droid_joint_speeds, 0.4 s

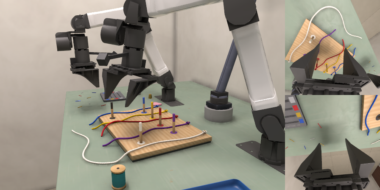R joints 0 26 74 81 89 -1, 398 -297 917, -2 2 -100, -1 100 2, 75. L joints 41 18 81 71 93 -106, 398 71 939, 16 -7 -98, 53 -83 14, 75. Camera 543 700 1112, -32 -91 -25, -94 34 -3

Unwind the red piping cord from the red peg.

done
